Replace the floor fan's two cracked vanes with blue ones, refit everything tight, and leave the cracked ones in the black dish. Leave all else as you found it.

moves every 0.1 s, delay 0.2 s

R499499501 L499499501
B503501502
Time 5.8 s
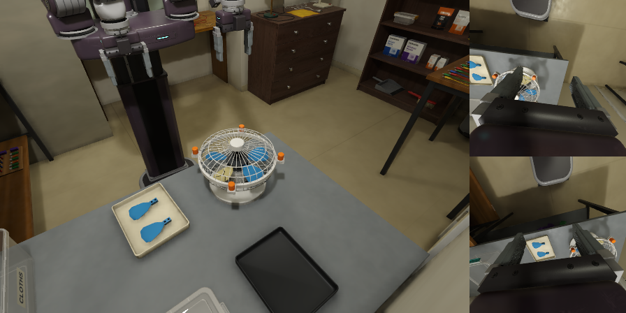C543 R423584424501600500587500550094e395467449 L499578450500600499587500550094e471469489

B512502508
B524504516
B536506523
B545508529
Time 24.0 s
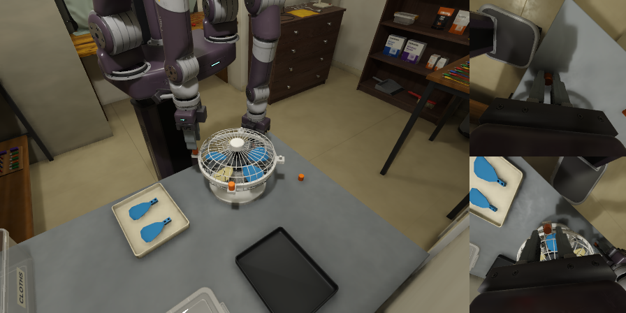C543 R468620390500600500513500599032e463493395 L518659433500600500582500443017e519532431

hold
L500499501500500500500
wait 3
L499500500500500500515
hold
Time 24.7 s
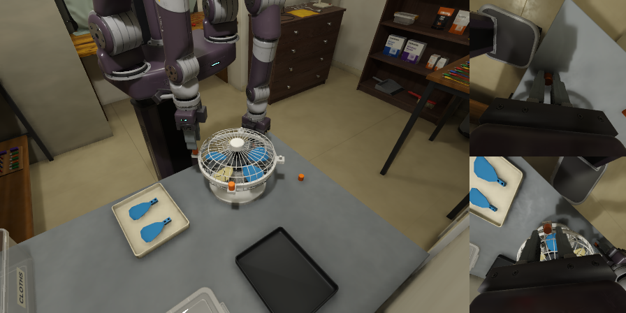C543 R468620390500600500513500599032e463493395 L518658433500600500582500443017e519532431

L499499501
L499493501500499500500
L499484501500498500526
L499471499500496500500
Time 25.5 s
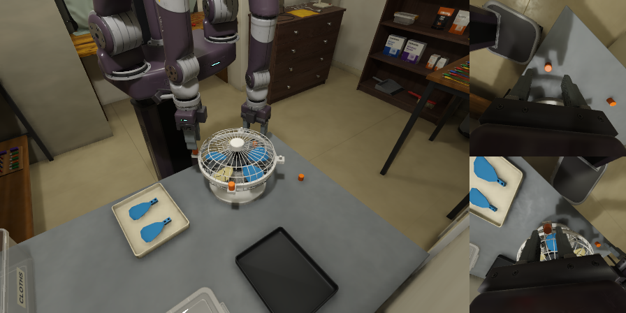C543 R468620390500600500513500599032e463493395 L517640431500600500588500452058e514514436

L491454473500490500500
L488460465501490500500
L486466459501490500500
L485473454500490500500
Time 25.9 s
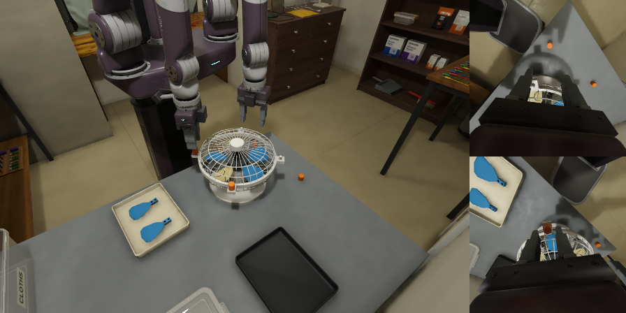C543 R468620390500600500513500599032e463493395 L513620419500600500594500465058e505497440

L483481452500490500500
L483488451499490501500
L484492452499491501500
L486496461500493500500
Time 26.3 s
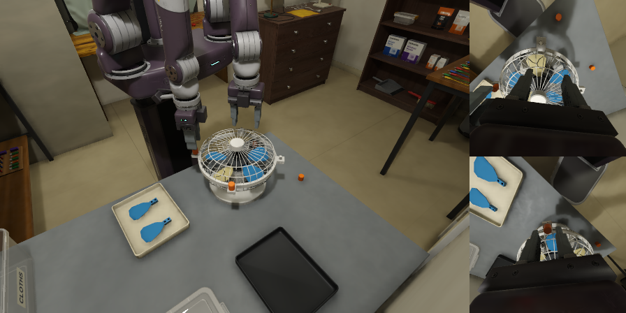C543 R468620390500600500513500599032e463493395 L506611398500600500598500480058e498497436

L490498473499495500500
L494499485
hold
hold
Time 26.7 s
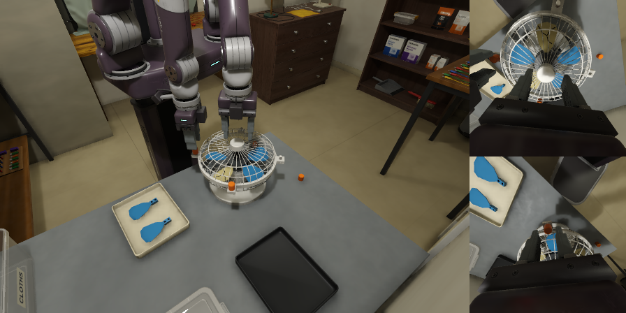C543 R468620390500600500513500599032e463493395 L501610385500600500599500488058e495501431

hold
L500500501500500500500
hold
hold
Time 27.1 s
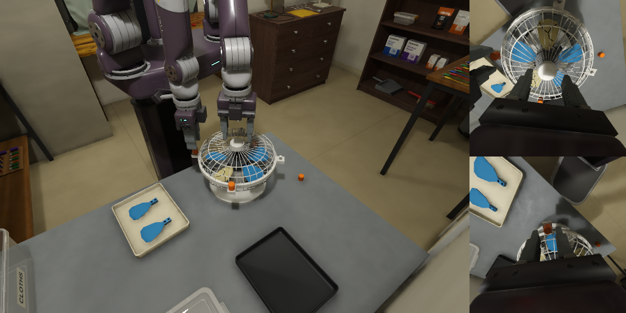C543 R468620390500600500513500599032e463493395 L501610385500600500599500488058e495501431

L500499501
hold
hold
L499498502
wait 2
R500507501 L499506502
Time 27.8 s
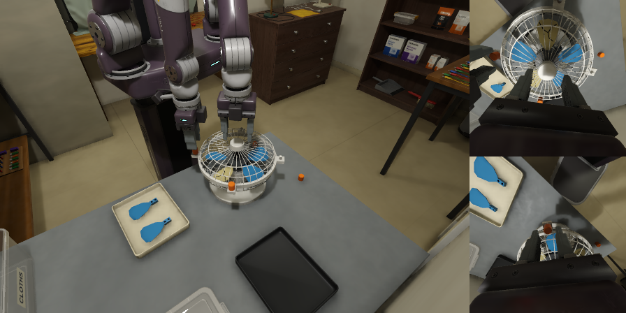C543 R468620390500600500513500599032e463493395 L501610385500600500599500488058e495501431

R501515500 L499512503
R501515500 L499514502
R501512501 L499512502
R499508502 L499508502
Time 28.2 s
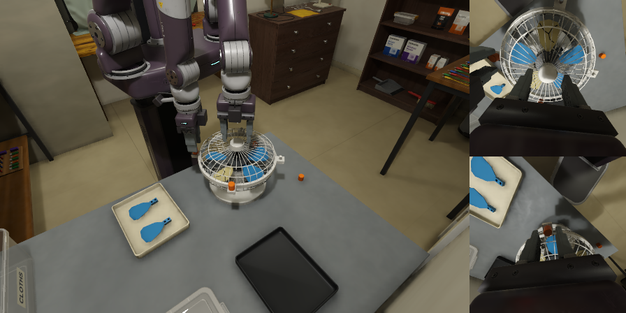C543 R468625390500600500513500599032e466498392 L500614386500600500599500488058e495504429

R499505501 L499505502
R500502501
L500500501
hold
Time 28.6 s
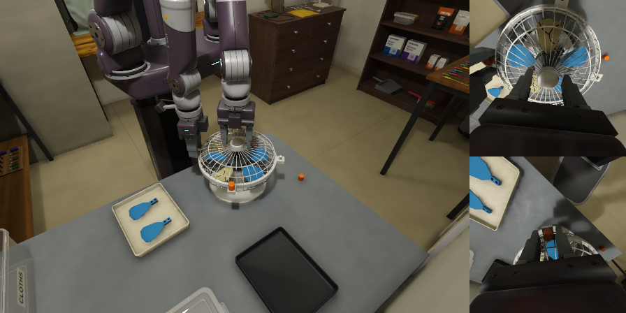C543 R468628390500600500513500599032e468501391 L500617386500600500599500488058e495505428

R499499501500500500468 L500500501500500500460
L500499501500500500460
L500499501500500500460
L500499501500500500490
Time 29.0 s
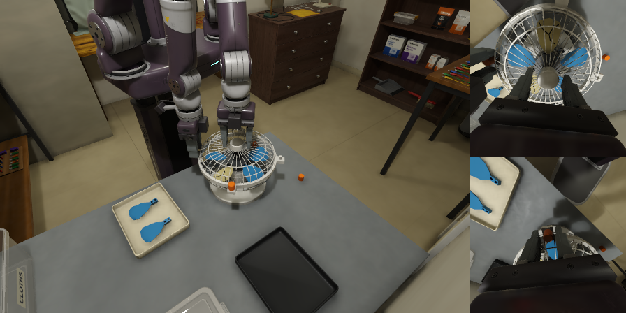C543 R468628390500600500513500599017e468501391 L500618386500600500599500488042e495506428

L499499501500500500490
L499502501500500500490
L500504501
L500507501
L500509501
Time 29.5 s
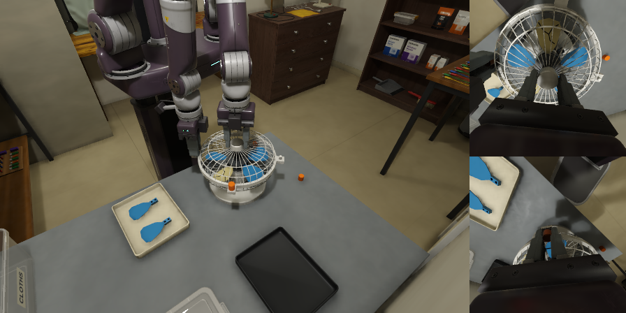C543 R468628390500600500513500599017e468501391 L500618386500600500599500488041e495506428

hold
R500499501
R500498501
R500496501
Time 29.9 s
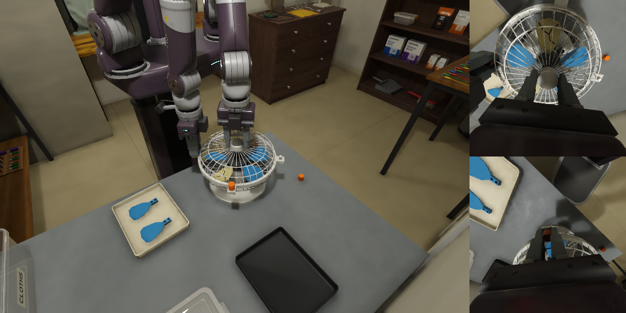C543 R468628390500600500513500599017e468501391 L500618386500600500599500488041e495506428

R500494501
R500492501
R500490501
R500493501
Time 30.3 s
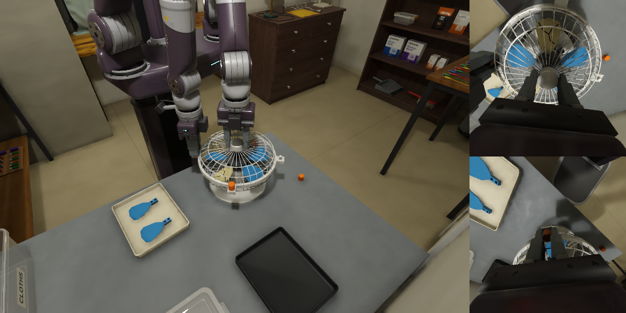C543 R468628390500600500513500599017e467499392 L500618386500600500599500488041e495506428

R500493501
R500492500
R500495499
hold
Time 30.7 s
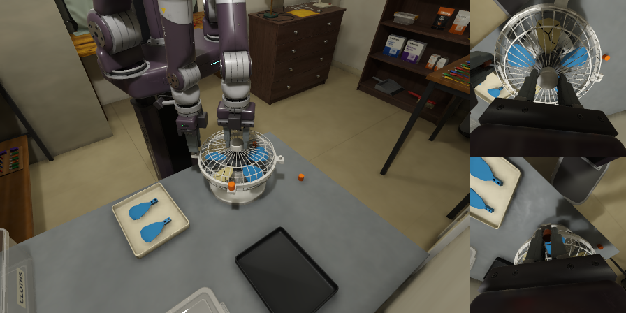C543 R468624390500600500513500599017e465496393 L500618386500600500599500488041e495506428

hold
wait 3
R501499499
R501500498
R501500499
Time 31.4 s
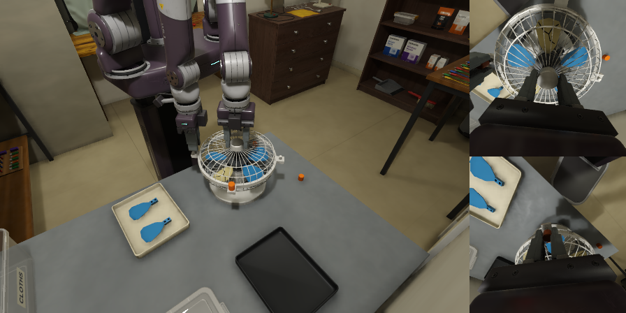C543 R468623390500600500513500599017e465496393 L500618386500600500599500488041e495506428

hold
hold
hold
R498495495500497500500
R494493490500493500500
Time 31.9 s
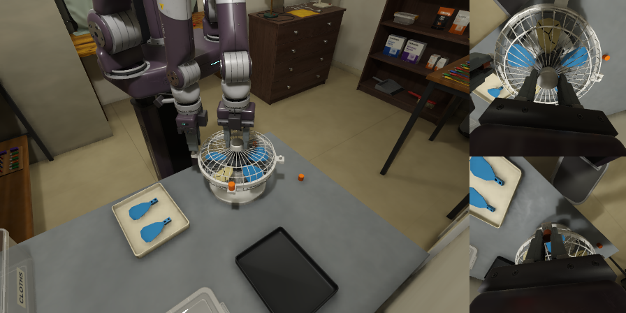C543 R469623390500600500513500599017e465496393 L500618386500600500599500488041e495506428

R487502479500487500500
R481514469500482500500
R480526467500479500500 L500509502500500500500
R483536470499477500500
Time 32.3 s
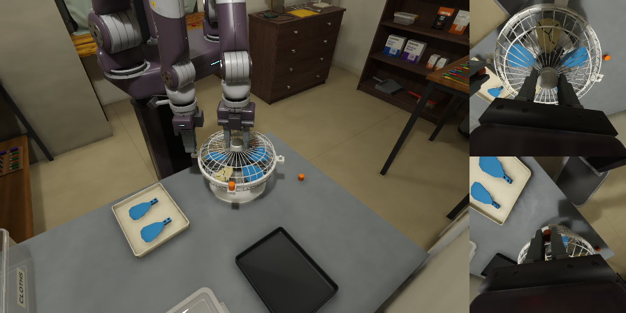C543 R464624383500600500498500600017e459498385 L500618386500600500599500488041e495506428

R489544477499476500500
R493549486499477500500
R497548492499480500500
R499543496499484500500
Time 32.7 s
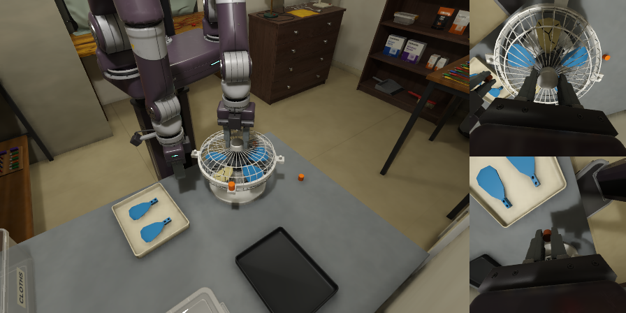C543 R456642372500600501463499593017e453518377 L500618386500600500599500488041e495506428

R500531498499491500500
R501518499
R501508500500499499500
hold
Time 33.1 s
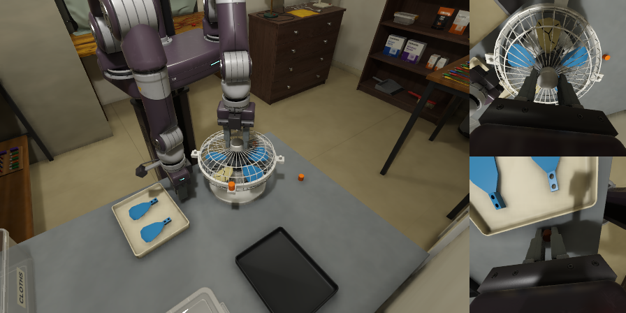C543 R456658371500600500446500584017e452532378 L500618386500600500599500488041e495506428

R500502500500500500500
hold
hold
R500500500
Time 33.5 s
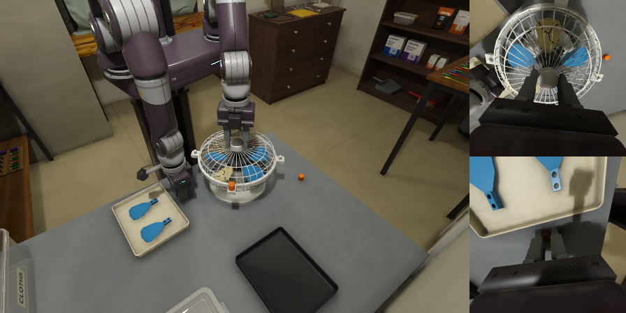C543 R456659371501600500446500584017e452532378 L500618386500600499599500488041e495506428

hold
hold
hold
R501500500500500500515
hold
